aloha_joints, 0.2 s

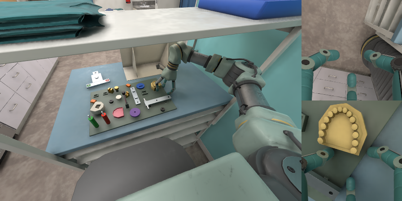R joints 84 46 -81 85 -116 104 -85, 550 -255 20, -1 23 -97, 2 -97 -23, 67, tips 0 -43 147, 37 17 146, -37 19 146. L joints 131 92 -102 111 -150 159 -92, 302 518 157, 0 0 -100, 72 -70 0, 50, tips 0 33 147, 29 -16 147, -29 -16 147. Torso joints 301. Base. Head -18 48. Camera 100 -24 465, 64 -20 -74, -30 -95 0
[2.284, 1.598, -1.786, 1.934, -2.617, 2.777, -1.609, 0.35, 0.000, 0.033, 0.147, 0.029, -0.016, 0.147, -0.029, -0.016, 0.147, 1.471, 0.805, -1.419, 1.488, -2.029, 1.816, -1.488, 0.47, 0.000, -0.043, 0.147, 0.037, 0.017, 0.146, -0.037, 0.019, 0.146, 0.301, 0.000, 0.000, 0.000, -0.305, 0.836]

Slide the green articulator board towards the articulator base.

[2.284, 1.598, -1.786, 1.932, -2.615, 2.775, -1.608, 0.35, 0.000, 0.033, 0.147, 0.028, -0.016, 0.147, -0.028, -0.016, 0.147, 1.461, 0.798, -1.410, 1.494, -2.026, 1.804, -1.468, 0.47, 0.000, -0.043, 0.147, 0.037, 0.018, 0.146, -0.037, 0.014, 0.146, 0.301, 0.000, 0.000, 0.000, -0.305, 0.836]
